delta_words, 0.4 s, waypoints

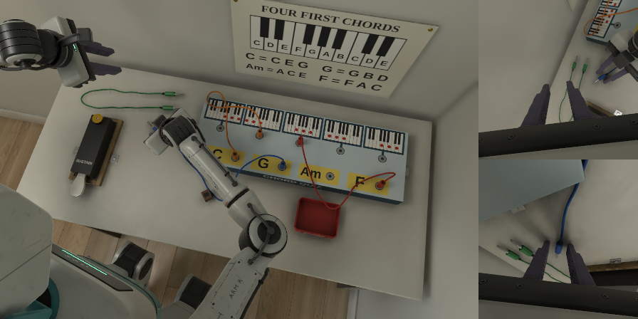R -266 978 434, -41 83 38, -68 0 -73, 35. L -328 736 507, 24 86 44, 35 35 -87, 36. Base. Camera 994, -3 94 33, 100 3 0

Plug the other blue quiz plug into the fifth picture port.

R down 1 tipaway 0 close 35 L right 0 B500500500
